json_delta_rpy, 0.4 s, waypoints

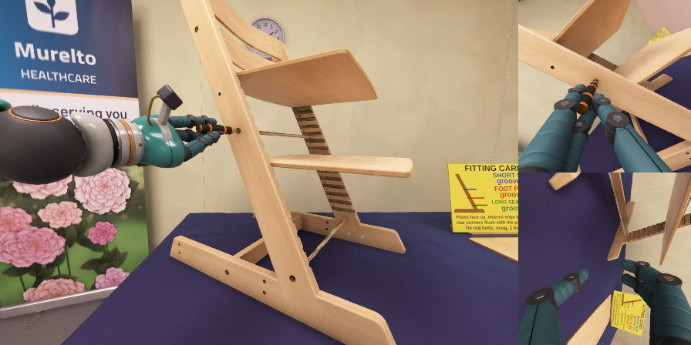R 484 -388 222, 83 25 -49, 47 15 87, 46, tips 0 -32 145, 12 31 147, -12 32 146. L 592 130 374, 88 -47 6, -32 -67 -67, 0, tips 0 -9 149, 12 -36 158, -12 -12 156. Base. Head 5 7. Camera 199 9 362, 99 9 -13, 9 -100 0

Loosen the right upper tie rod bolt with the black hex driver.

{"right": {"position": {"x": 0.8, "y": -0.3, "z": -0.7}, "rotation": {"roll": 0.0, "pitch": 0.1, "yaw": 0.0}, "thumb": {"thumb_x": 0.0, "thumb_y": 0.3, "thumb_z": 0.1}, "index": {"index_x": 0.0, "index_y": -0.2, "index_z": 0.0}, "middle": {"middle_x": 0.0, "middle_y": -0.2, "middle_z": 0.0}}, "left": {"position": {"x": 3.4, "y": -2.6, "z": 2.1}, "rotation": {"roll": -4.3, "pitch": 2.1, "yaw": 0.4}, "thumb": {"thumb_x": 0.0, "thumb_y": -43.9, "thumb_z": -40.0}, "index": {"index_x": 0.0, "index_y": 65.1, "index_z": -20.0}, "middle": {"middle_x": 0.0, "middle_y": 17.9, "middle_z": -4.9}}, "base": {"forward": 0.2, "left": 0.0, "turn_left": 0.0}, "head": {"pan": -0.1, "tilt": 0.0}}
